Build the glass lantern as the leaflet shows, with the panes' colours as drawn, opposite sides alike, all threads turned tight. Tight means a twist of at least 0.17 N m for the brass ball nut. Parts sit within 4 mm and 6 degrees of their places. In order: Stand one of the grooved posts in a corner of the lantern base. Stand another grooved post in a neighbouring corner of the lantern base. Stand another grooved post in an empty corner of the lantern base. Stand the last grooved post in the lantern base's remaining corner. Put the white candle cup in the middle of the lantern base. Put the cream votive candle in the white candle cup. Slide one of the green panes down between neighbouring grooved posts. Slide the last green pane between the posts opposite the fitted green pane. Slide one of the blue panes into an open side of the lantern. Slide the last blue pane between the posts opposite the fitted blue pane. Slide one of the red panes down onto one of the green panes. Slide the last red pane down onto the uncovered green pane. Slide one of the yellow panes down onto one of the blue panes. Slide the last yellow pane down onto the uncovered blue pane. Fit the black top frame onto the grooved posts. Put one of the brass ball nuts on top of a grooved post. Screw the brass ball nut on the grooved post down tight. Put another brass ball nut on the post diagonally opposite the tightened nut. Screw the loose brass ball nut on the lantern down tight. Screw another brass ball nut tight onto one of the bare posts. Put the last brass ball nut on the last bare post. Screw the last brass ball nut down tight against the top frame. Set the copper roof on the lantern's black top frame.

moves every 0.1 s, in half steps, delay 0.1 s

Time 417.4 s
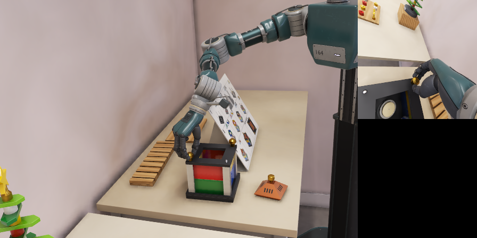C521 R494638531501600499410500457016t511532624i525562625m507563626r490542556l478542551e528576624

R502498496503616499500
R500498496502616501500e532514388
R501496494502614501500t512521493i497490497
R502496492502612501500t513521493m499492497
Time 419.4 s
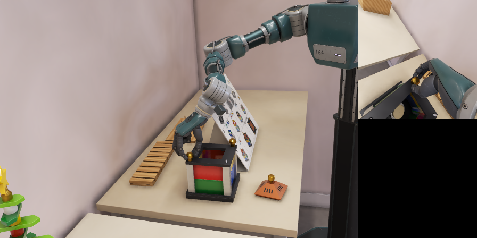C521 R495638531500600501402501482019t514531624i524564625m506566624r490540565l478539558e529577618

Rt503519494i498490497m500494498r500500497
Rt503520493i498489497m500493498r500500497l501501498
Rt503522493i498488497l501501498
Rt504530488i498484495m499489496r500501497l500500498
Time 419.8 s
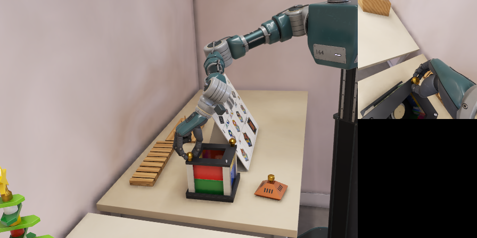C521 R495638531500600500401500483017t514532624i524564625m506564624r490540561l479540555e530577618

R502498501502502501500t505532486i498483494m500489495l500500498
R503498499502516501500t505533485i497482493m500487494r500501497l500500498
R501498498500540500500m500488495l500501498
R502498496500558500500
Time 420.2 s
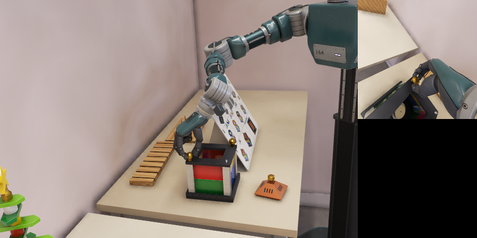C521 R495638531500600500400500496016t513533624i525563625m506564624r490541557l478540552e530578615

R501498498500566500500t506530487i497484494m499489495r500501498l500501499e519504433
R501498498500566500500t510533486i496483494m499486495l500501499
R500498500502564501500
R500498500503566499500t515533486m500485494r500501500
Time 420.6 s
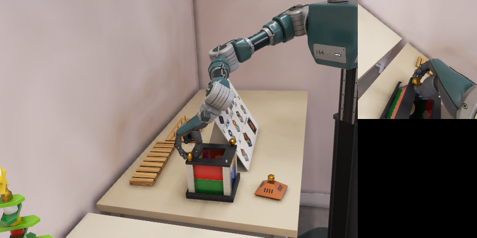C521 R494638530500600500409500542015t507533623i524561625m506565625r490542556l478542551e535579602

R500498500501566498500
R502498501500550500500t518533485i497485494
R503498499502524501500
Rt521533485
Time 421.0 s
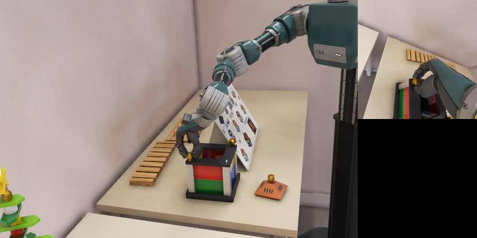C521 R494638530500600500429500570014t505534623i524560625m507564625r490543556l478542551e540579591

R502498501500502500500
Rt522534484m499485493
R504498502t512518495i498492497m499492497
R504498502500502500500t499500500i500499500m500499500
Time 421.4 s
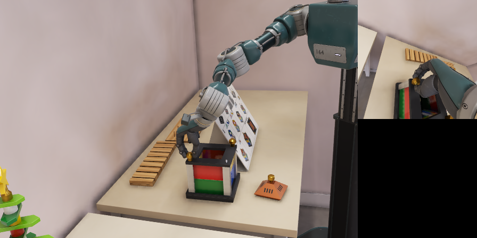C521 R494638530500600500429500571014t506533623i524560625m506564625r490543556l478542551e540579591

R505498503500504500500t500499500i500501500m500501500
Rt500499500i500502500m500502500
R508498502500478500500t501499500i500502500m500503500
R506498501500434500500t501498500i499502500m500503500e464498569
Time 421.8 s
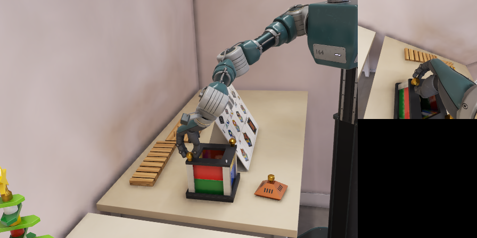C521 R495638531500600500426500567020t505531624i525564625m506567625r490543556l478542551e539579593

R503498504500402500500t510502501i499499500m500496501r500497510l501497509
R503498504500390500500t510502501i499499500m500496501
R504498502500412500500t507501500m500495500e473488583
R504500500499456502500m500494500
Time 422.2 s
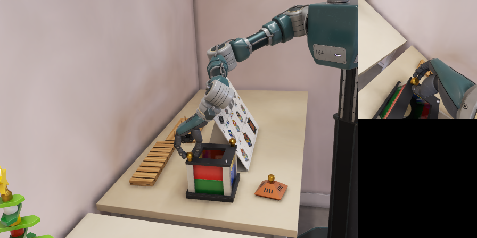C521 R494638532500600501400500504020t514529625i524565626m506563626r490540566l479539559e531578613

Ri500499500m500494500
R505500496498502499500i500498499m500499499
Rt502514496i499492497m500494496r500501499l500500499
R504500497500502500500t503527491i498487496m499488494r500500497l500500497
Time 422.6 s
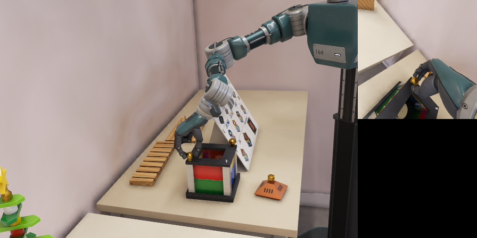C521 R494638532500600500400500500018t514530624i524564625m506562625r490540566l479539560e531577614

R505498496500514500500t505534485i497483494m499484492l501500497
R505498496500534500500t505533486r500500497l501501497
R503498495500548500500r500500497l501501497
R503498495500554500500m500484492r500500497
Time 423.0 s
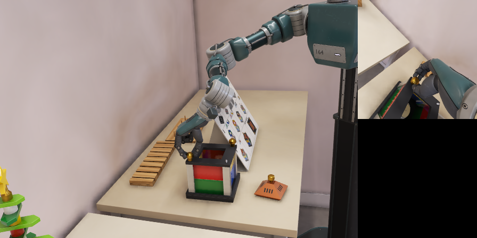C521 R495638531500600500402500521015t511532624i524563625m506561625r490540562l479540555e533579608

R503498495500554500500t509532486r500500497l500500498
R502498496500554500500t512532487r500500497l500500498e523498440
R502498496500554500500
R503498495500554500500t516532486m497482491r500501498l500501498
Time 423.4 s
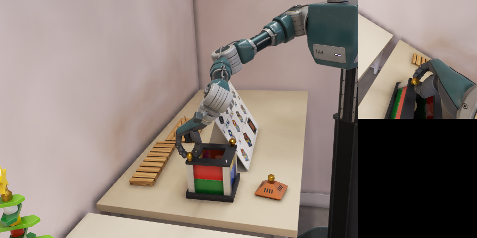C521 R494638531500600500415500552014t506532623i524561624m508562625r490540559l479540553e536579600

R503498495500542500500
R505496496500522500500t521531486
Rt523531486r499501499l500501499
R502496496
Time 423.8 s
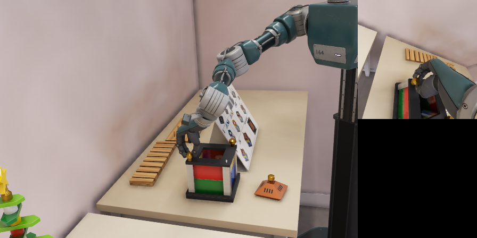C521 R495638531500600501429500570011t505535622i524562625m504559624r491541557l479541552e540579591

Ri497483494m501487494r499501499
Rt511516495i498491497m501494497
Rt499500500i500499500m500501500r501500501
Rt500499500i500501500m500501500r501499501
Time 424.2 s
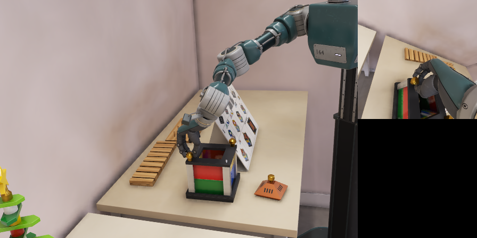C521 R495638531500600501429500571012t505534623i524563625m504559624r490542556l478542551e540579591

Rt501499500i500502500m500501500
Rt502499500i500502500m500501500
Rt502498500i500503500m500501500
Rt505490501i500508500m500508500r500499502l500500502
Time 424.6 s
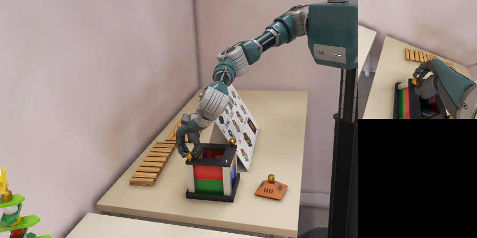C521 R494638531500600501429500571019t505531623i524565625m504563625r491541557l478542551e540579590

Rt509488501m501511499r499499506l500499504
Rt508492501i499504500m503510500l501498506
Rt505498500m502503500
Rt502501501m501499501r500500502l500500503
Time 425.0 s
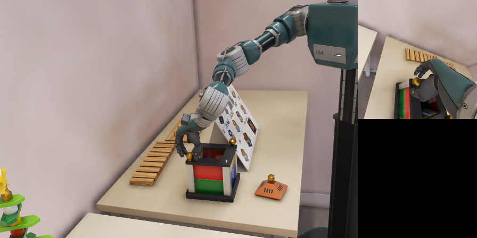C521 R494638530500600500429500571038t514520624i524572625m506574625r490540563l479540557e540579590

Rr500500502l500500502
Rr500500502
hold
Rr500501501l500499501
R504500500500502500500t500502500m500499500
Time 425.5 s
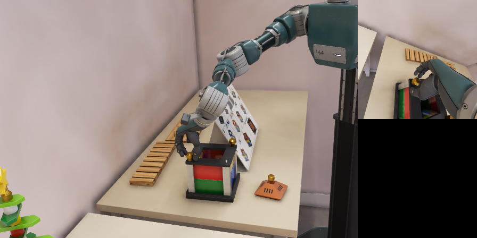C521 R494638530500600500429500571036t515521625i523572625m506572625r490540565l479539559e540579591

R507500504500504500500t501510498i500497500m500496499r500501500
R506500505500480500500t500502500i500499500m500498500
R503498504499434502500t501506499i500498500m500497499
R501498503499402502500t501512497i499494499m500494498r500500498l501501498e454494600
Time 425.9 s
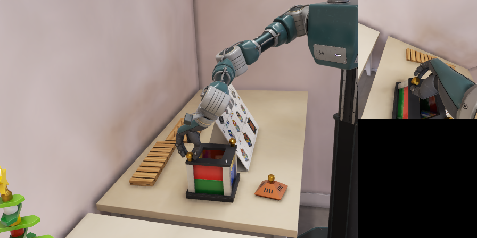C521 R494638531500600500417500555028t515527624i523570625m506569625r490541565l478539559e537580598

R503498504500390500500t500503500i500496500m500496500r500499501l501500500
R503498504500414500500t499496501i501497500m500497501
R503498504499458502500i501497501m500503501
hold
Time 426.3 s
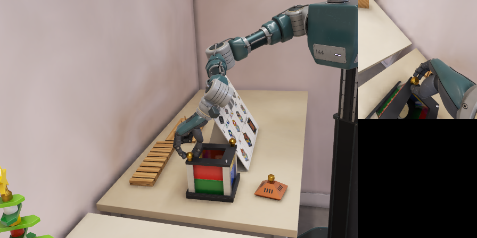C521 R494638532500600500400500501024t515527624i524566625m506566625r490540566l479539559e531578614

R505498496500500500500t500501500i499500500m501500500
Rt501515496i499494498m500492498r500501498l500500499
R503498499500502500500t502527491i498488496m500486495r500500497l500500497
R502498501500514500500t503531487i498484494m499485494r500500497
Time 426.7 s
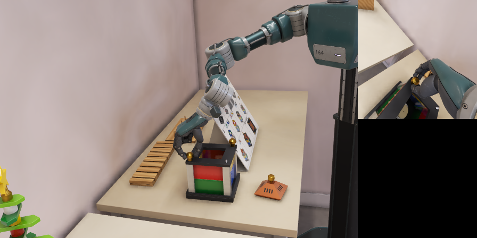C521 R495638531500600500400500500019t515531624i524565625m506564624r490540565l479539559e531578614

R503498499500534500500t503525490i498487495m499489495r500500497l501501497e510500464
R501498498500548500500t503526490i498486495m499488495r500500497
R501498498500552500500t505527489i497485495m500487495r500500497l501501498
R501498498500554500500t508530487i497485495m500486494r500500497l500500498
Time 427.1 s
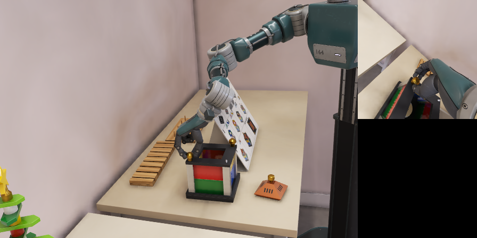C521 R495638531500600500405500530016t511532623i524562625m506563624r490540561l479540555e533579605

R501498498502554501500l500500498
R501498498502554501500t512530487m499485493r500501497l500500498
R502498501500554500500t515530487l500501498
R503498499500542500500
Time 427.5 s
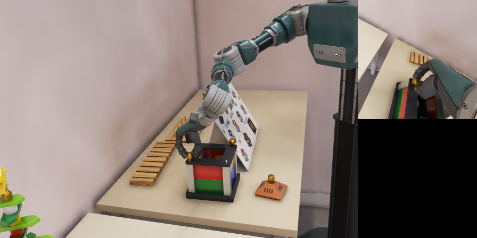C521 R494638531500600500424500565014t506533623i524561624m506563624r490541558l479540552e539580594

R503498499t518530487r500501499l500501499
hold
Rt520530487r499501499l500501499
R503498499500502500500
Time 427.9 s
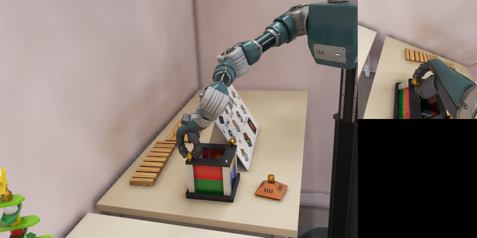C521 R494638531500600500429500571014t506533622i524561624m506563624r490542557l478541551e540580591

Rt521531486r500502499
hold
Rt512516495i498493497m499492497r500501500
Rt499500500i500499500m500499500r500499500
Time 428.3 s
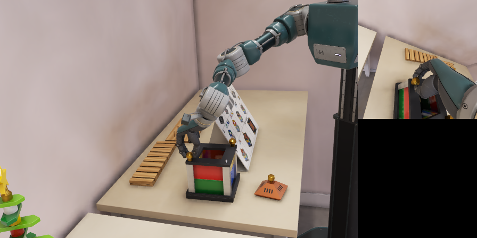C521 R494638531500600500429500571014t506533623i524561625m506563624r490543556l478542550e540580591

Rt500499500i500501500m500501500
Rt500499500i500501500m501502500
Rt501499500i500502500m500502500
Rt501498500i500503500m500503500
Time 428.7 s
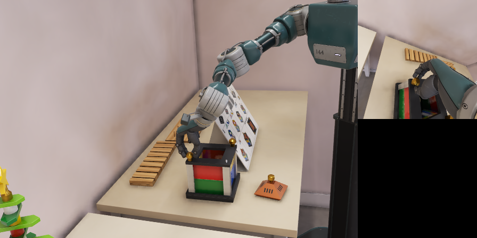C521 R494638531500600500430500571019t505530623i524563625m506565625r490542556l478542550e541579591

Rt505490500i500509500m500509500r500498503l501498502
Rt507491501m500509500r500498506l501498505
Rt507494501m500504500l500499504
Rl500499502
